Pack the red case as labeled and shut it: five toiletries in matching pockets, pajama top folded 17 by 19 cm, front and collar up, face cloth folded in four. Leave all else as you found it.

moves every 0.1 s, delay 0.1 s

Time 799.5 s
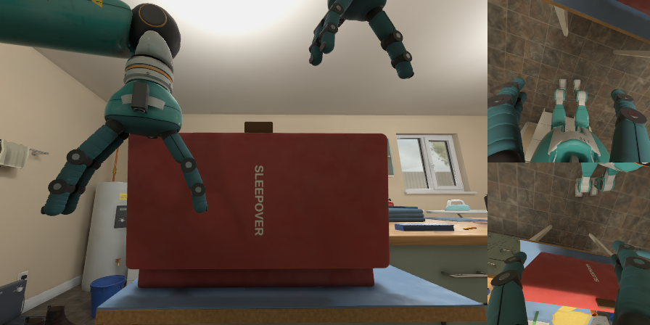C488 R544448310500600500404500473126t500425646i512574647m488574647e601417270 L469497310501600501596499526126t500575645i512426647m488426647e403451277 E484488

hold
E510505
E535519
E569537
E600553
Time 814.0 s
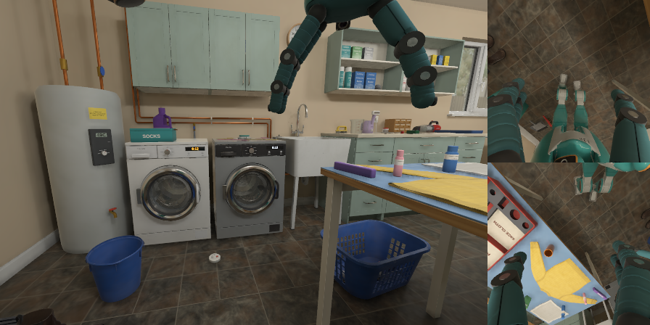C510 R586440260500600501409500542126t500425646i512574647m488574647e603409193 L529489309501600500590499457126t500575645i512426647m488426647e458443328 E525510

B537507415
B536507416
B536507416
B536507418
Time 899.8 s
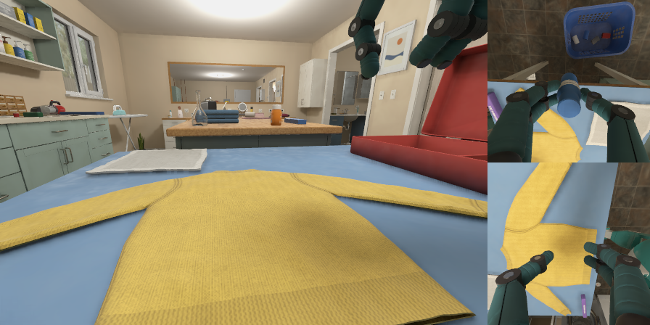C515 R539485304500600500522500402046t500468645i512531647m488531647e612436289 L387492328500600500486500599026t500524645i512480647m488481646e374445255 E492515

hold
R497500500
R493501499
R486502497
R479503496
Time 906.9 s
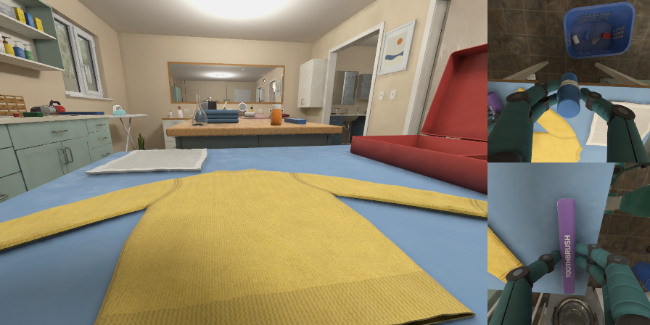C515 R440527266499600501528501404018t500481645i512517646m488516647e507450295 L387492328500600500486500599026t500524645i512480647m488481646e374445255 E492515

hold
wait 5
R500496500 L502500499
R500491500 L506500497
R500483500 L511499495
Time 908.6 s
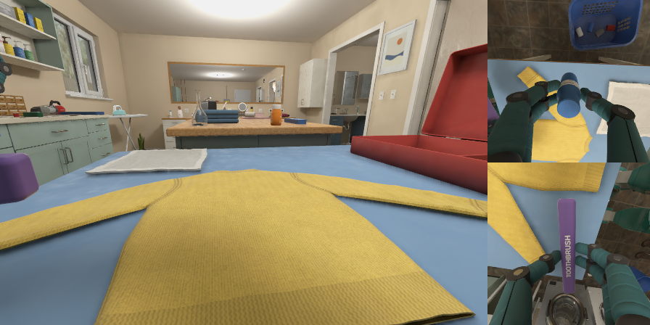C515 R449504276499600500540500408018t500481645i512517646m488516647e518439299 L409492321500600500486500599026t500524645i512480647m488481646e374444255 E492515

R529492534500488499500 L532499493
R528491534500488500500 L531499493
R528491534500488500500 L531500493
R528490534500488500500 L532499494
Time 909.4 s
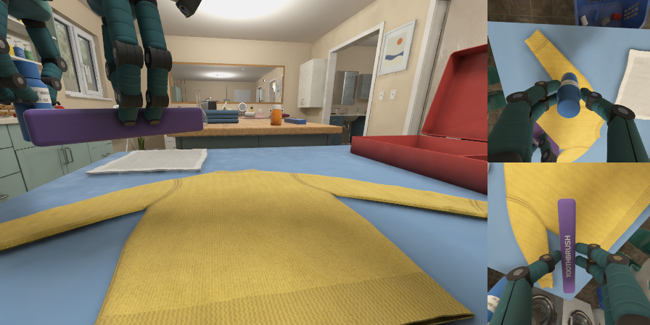C515 R476496307500600500572500430018t500481645i512517646m488516647e551441311 L438492315500600500486500599026t500524645i512480647m488481646e382442266 E492515

R538496520500488499500 L532499494e516493515
R540497515500488499500 L532499493
R542499511500489500500 L531500493
R544499510500489500500 L532499494
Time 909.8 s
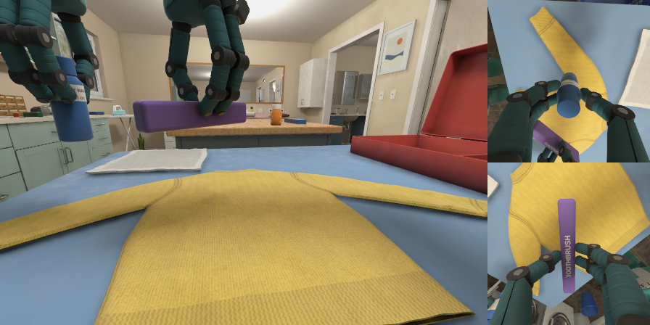C515 R493495314500600500583500444018t500481645i512517646m488516647e568441311 L452491312500600500486500599026t500524645i512480647m488481646e389439273 E492515

R545500510500489500500 L532499493
R544500509500489500500 L532499493
R544500509500489500500 L531500493
R544500510500489499500 L531499494
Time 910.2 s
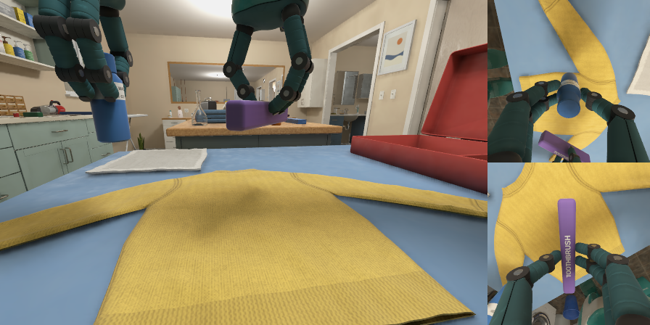C515 R510495317500600500590500457018t500481645i512517646m488516647e582443309 L465491309500600500486500599026t500524645i512480647m488481646e395438278 E492515

R544500510500489499500e537500483 L532499494
R544499509499489500500 L532499493e524493512
R544499509499489500500 L532500493
R544500509500488499500 L532499493
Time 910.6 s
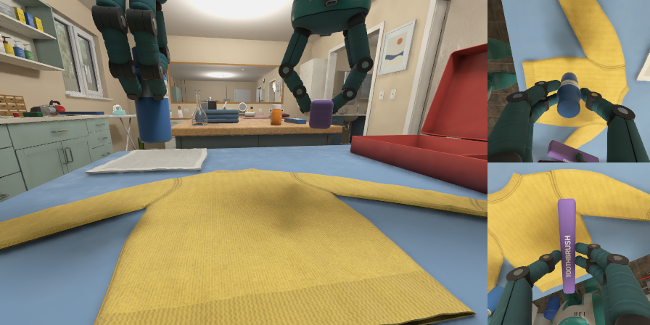C515 R532494322500600499597500475018t500481645i512517646m488516647e603444299 L480491306500600500486500599026t500524645i512480647m488481646e409436285 E492515

R544500510500488499500 L531500494
R544500510500489500500 L531499494i500508497m500506498
R545500510500489500500 L531499493
R545500510500489500500 L532499493
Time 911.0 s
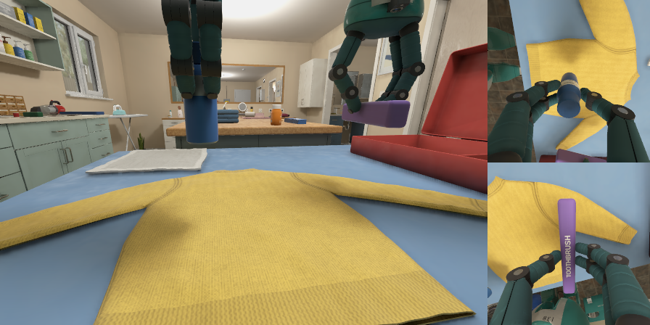C515 R552494326500600500600500492018t500481645i512517646m488516647e615446289 L494491303500600499486501599026t500524645i512480646m488481646e420434290 E492515

R544500509500489500500 L532500493
R544500509500488500500 L531500493
R543500510500489499500e516498478 L530499494501499499500
R537500508500490499500e511495482 L526499495
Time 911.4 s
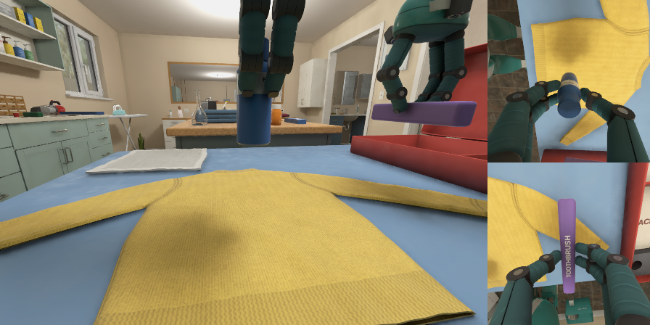C515 R571495331500600499600500508018t500481645i512517646m488516647e624446279 L507490300500600500486500599026t500524645i512480646m488481646e433433292 E492515

R528499506500492500500e508498487 L521500496500500500500
R519500504500495500500 L514500497
R511500503500497499500 L508500498
R505499501 L503499499
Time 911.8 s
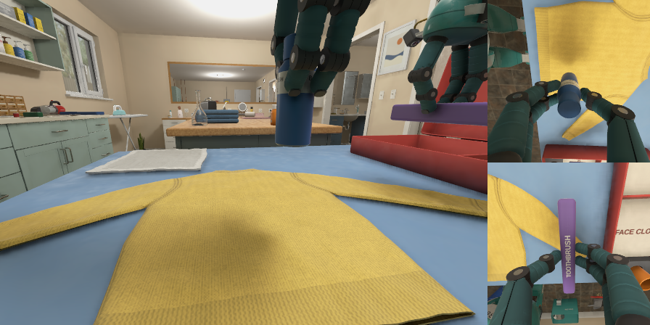C515 R580495333500600500599500517018t500481645i512517646m488516647e626446275 L514491298500600500486500599026t500524645i512480646m488481646e440433293 E492515

R501500500
hold
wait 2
R499500500500500501500 B500497500
B500493500
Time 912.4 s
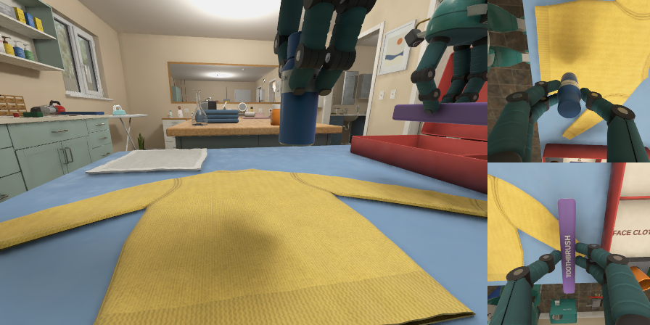C515 R580495333501600500598499517018t500481645i512517646m488516647e626446275 L514490298500600500486500599026t500524645i512480646m488481646e440433293 E492515

B499488500
R502500500 B499483500
B499479500
B499475500
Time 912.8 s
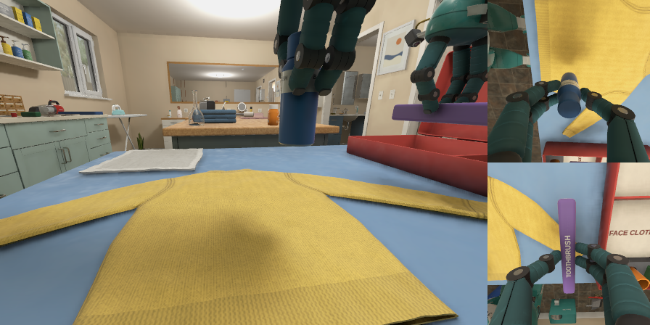C515 R580494333500600500598500517018t500481645i512517646m488516647e628446275 L514490298500600500486500599026t500524645i512480646m488481646e441433293 E492515

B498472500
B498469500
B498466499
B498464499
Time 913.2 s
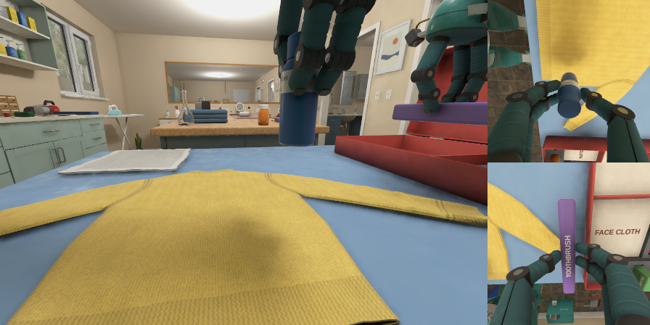C515 R580494333500600500598500517018t500481645i512517646m488516647e628446275 L514490298500600500486500599026t500524645i512480646m488481646e442433293 E492515

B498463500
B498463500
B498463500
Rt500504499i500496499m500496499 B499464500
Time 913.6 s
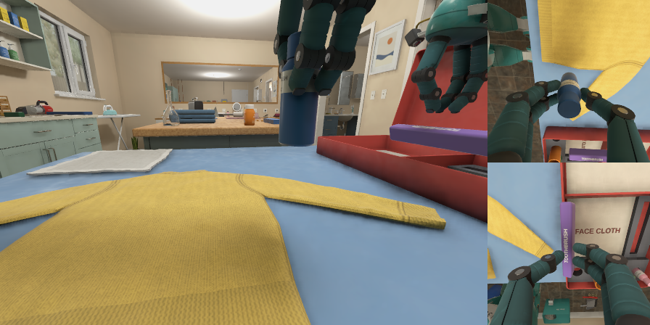C515 R580495333500600500598500517008t500487643i512513645m488511645e626446275 L514490298500600500486500599026t500524645i512480646m488481646e440433293 E492515

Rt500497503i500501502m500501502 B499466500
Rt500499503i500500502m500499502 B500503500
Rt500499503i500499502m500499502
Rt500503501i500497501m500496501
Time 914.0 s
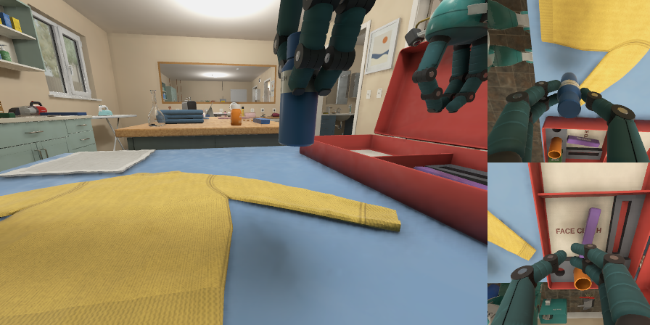C515 R581496333498600499598502517006t500487645i512512646m488509646e622446274 L515491298498600500486500599026t500524645i512480646m488481646e436433292 E492515

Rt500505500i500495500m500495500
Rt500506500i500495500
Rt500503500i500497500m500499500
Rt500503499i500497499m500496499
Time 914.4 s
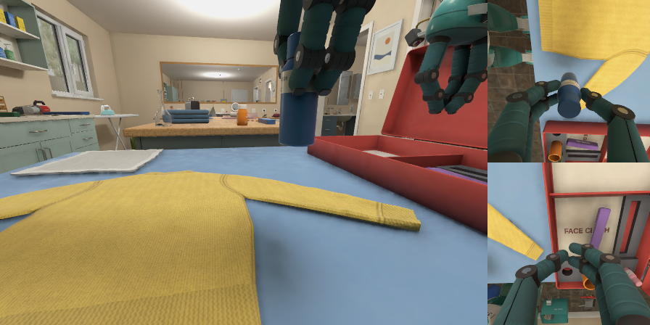C515 R580495333499600499598501517000t500493646i512507647m488505647e625446275 L515491298500600500486500599026t500524645i512480646m488481646e439433292 E492515

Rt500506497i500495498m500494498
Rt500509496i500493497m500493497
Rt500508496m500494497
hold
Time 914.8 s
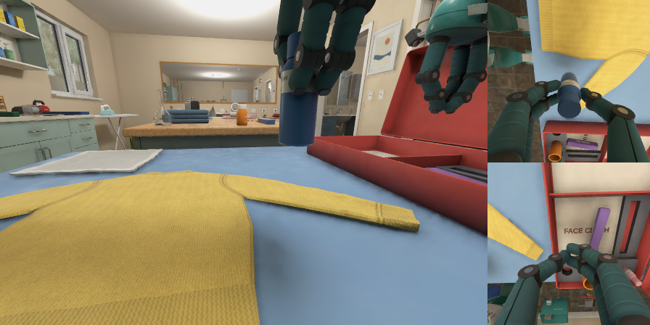C515 R580495333500600500598500517000t500495645i512504646m488503646e626446275 L514490298500600500486500599026t500524645i512480646m488481646e440433293 E492515

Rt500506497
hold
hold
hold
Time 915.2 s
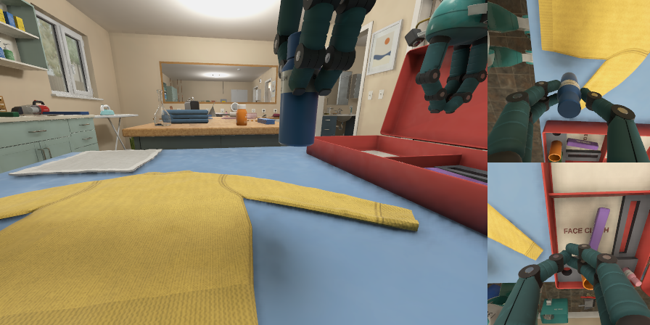C515 R580494333500600500598500517000t500496644i512504646m488503646e626446275 L514490298500600500486500599026t500524645i512480646m488481646e440433293 E492515

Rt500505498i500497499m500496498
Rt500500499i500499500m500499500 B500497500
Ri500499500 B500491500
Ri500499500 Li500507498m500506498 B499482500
